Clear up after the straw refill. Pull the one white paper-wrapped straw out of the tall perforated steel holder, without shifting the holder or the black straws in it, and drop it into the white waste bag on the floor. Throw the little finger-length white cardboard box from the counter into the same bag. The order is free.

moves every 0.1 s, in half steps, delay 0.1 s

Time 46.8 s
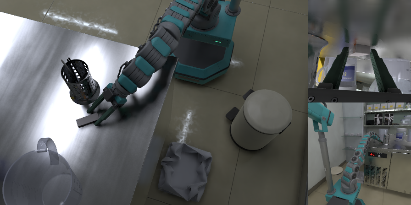C566 R441763350430556455555500416045e517737436

R498498498498500500497
hold
R500498504500500500497
hold
R500498502500500500497
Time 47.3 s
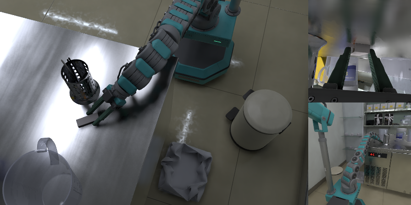C566 R440762350429555456553500415036e516738434

R500498502
R500498500500500500497
hold
hold
R500498504500500500496
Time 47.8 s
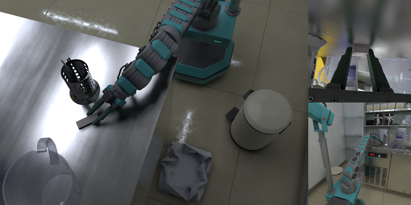C566 R440762349429555456553500415031e516739434

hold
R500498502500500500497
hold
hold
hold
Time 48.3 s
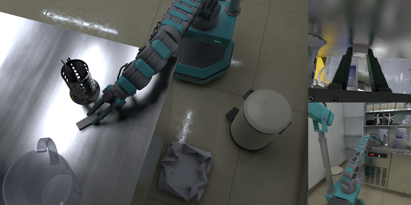C566 R440762350429555456553500415028e516739434

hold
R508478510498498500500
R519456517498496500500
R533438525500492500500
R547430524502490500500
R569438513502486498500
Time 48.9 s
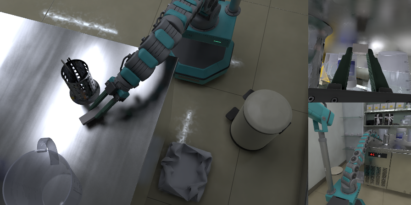C566 R445752354431555453557500418029e519731439

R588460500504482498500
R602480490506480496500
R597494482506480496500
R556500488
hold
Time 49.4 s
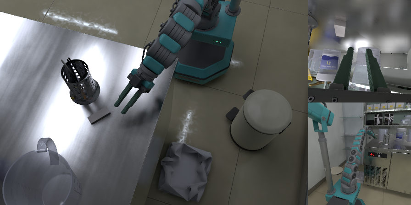C566 R470745352441558444569502428025e533719446

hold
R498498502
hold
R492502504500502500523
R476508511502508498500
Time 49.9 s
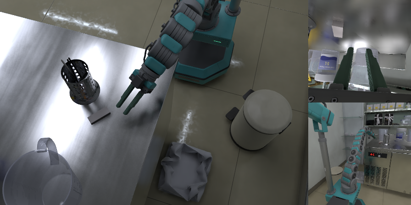C566 R469746352441558445569502428025e533719446

R459516520502514494500
R441522524504518492500
R437524525504520494500
R443530514502516496500
R454530504502510496500
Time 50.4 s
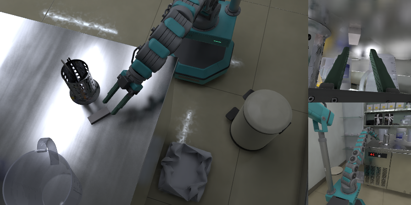C566 R456752356437563455558500419047e525725441

R466528497500506498500
R476530491
R482520491
R482518493
R486518493
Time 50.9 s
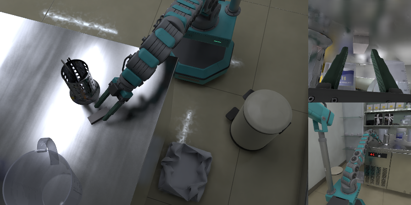C566 R448760354436564458555500417048e519733436

R490512496
R496504498
hold
R500500502500500500496
R500500502
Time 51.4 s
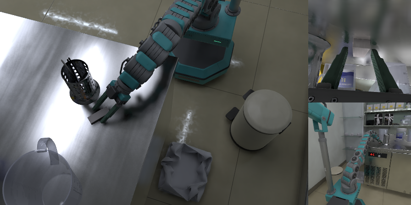C566 R446762353436564458555500417048e517735435

R500498502500500500496
hold
R500498502500500500496
hold
R500498502500500500496
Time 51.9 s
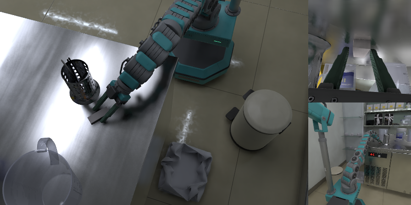C566 R446762353436564458555500417040e517735435

R500498502500500500496
hold
R500500500500500500496
hold
R500498502500500500496
hold
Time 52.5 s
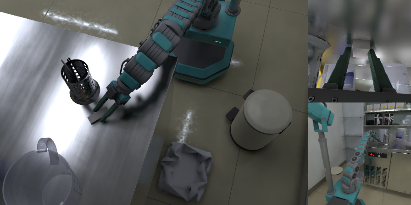C566 R446762353436564458555500417033e517736435

R500498502500500500496
hold
R500498502500500500496
hold
R500498502500500500496
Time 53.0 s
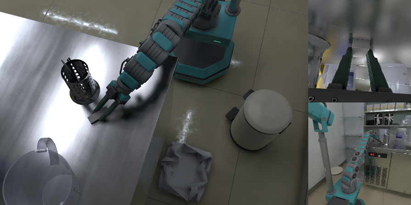C566 R446762353436564458555500417028e517736435

R500498502500500500505
hold
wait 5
R508478508498498502500
R516454511498494502500
R531434513498492502500
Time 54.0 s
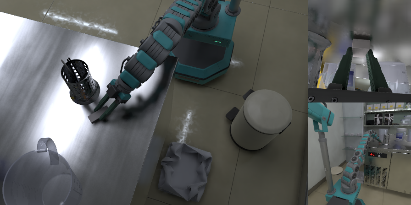C566 R447759354436564457556500417027e518734436

R544428510498488502500
R568442503500484500500
R588464492504480498500
R601486482506478498500
R605498480506478496500
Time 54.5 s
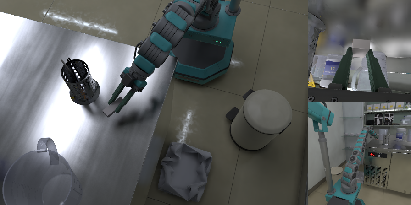C566 R468746353444564448569502428027e529721443

R607502480508478496500
R607502478508478496500
R607504478508478496500
R605510480508480498500
R605520480510480498500
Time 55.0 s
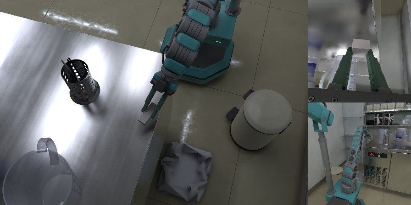C566 R498748347457570443582504444027e542718444

R601530480510480496500
R593546480510480496500
R585560482512482496500
R573572485512486496500
R563580485512488496500
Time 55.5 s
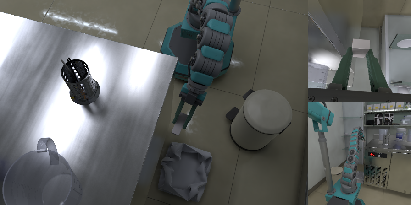C566 R522760342468576444591506458027e551720441

R554586488512488496500
R544594488512490498500
R532598491512494498500
R526600493510496496500
R518602493510496496500
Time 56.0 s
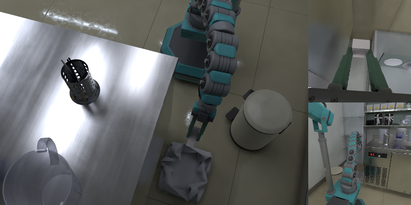C566 R535789338476584451594508467027e557730434

R514602495510498498500
R512604496510498498500
R510604496510498498500
R508602496508500500500
R508602498506500500500
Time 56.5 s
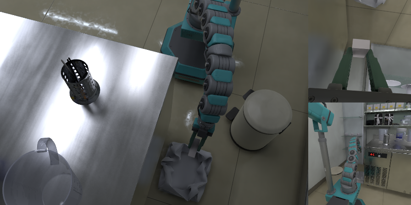C566 R538816336478588458595509469027e558741427

R506604500506498500500
R506602498506498500500
R506600498506500500500
R506602500506500500500
R504604500504500500500
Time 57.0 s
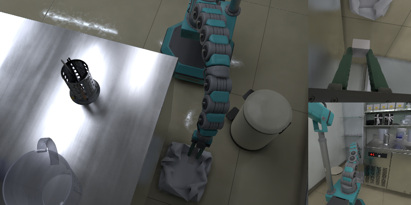C566 R540846335478591464595512470027e558757418

R502600500502500502500
R500602502502498502500
R500604504504498502500e489584480
R500602502502500502500
R500604502500500502500
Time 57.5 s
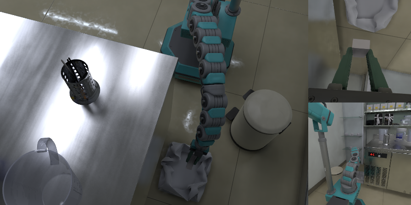C566 R540875336476592468595515471027e557778412

R500600502500500504500
R498602504500500504500
R498602504500500504500
R498606508500500504500
R498602506498500504500
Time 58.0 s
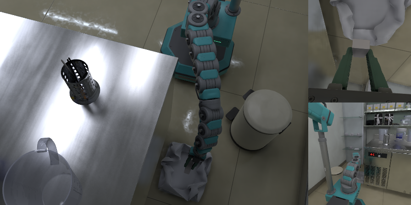C566 R540908336473591469594518471027e556807407

R498600504498500504500
R496592502498500504500
R496580502
R498558502498500502500
R498534498
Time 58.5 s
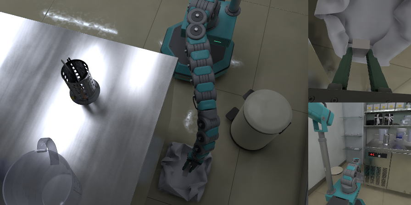C566 R540931337470590469593521471027e556827406

R498516500500500502500
R498504502
hold
hold
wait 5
R500498500500500500518
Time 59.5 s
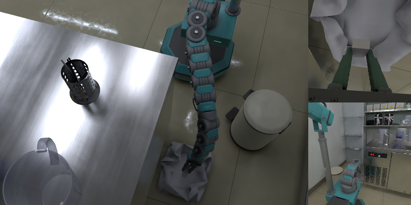C566 R539934337469590469593522471027e556832406

hold
hold
R500496500
hold
hold
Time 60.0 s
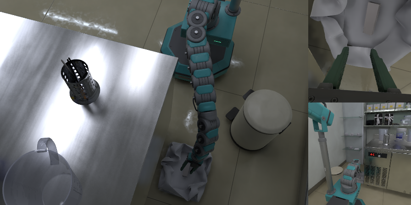C566 R539934337469590469593522471045e556832406

hold
hold
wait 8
R500494500
R500474498
R498450496498498498500
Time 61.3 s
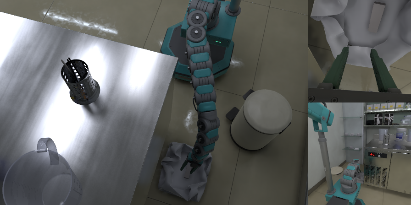C566 R539932337469590469593522471045e557830406

R498426494
R496406490500498498500
R496394490500498498500
R496392490500498496470
R498390490500498496500
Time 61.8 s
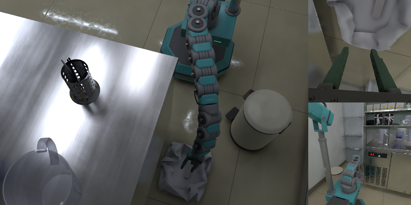C566 R538907334472590467594520473045e556807406

R498388490
R496390492498498498500
R494390490
R492392492498500498500
R494388494498500496500
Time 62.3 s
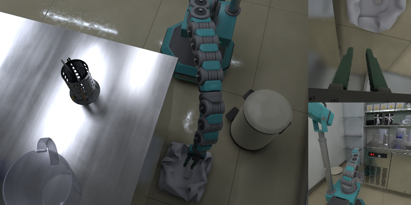C566 R537877331474590465595517474017e556783410

R494390496498498496500
R492388492496498498500
R490392494494500498500
R490392496494500498500
R490388498494500498500
